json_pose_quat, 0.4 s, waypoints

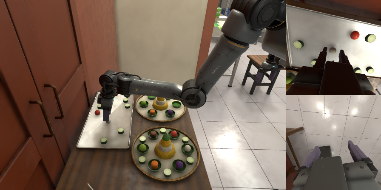R 418 -348 851, 0 0 -100, 0 -100 0, 94. L 278 711 858, 4 15 -99, 97 -25 0, 41. Base. Camera -469 709 1462, 81 -20 -55, -24 -97 0
{"right": {"position": [0.418, -0.348, 0.851], "rotation": [0.000, -1.000, 0.000, 0.000], "gripper": 0.094}, "left": {"position": [0.278, 0.711, 0.858], "rotation": [0.045, -0.788, -0.611, -0.061], "gripper": 0.041}, "base": [0.000, 0.000, 0.000]}

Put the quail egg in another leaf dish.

{"left": {"position": [0.277, 0.710, 0.836]}}
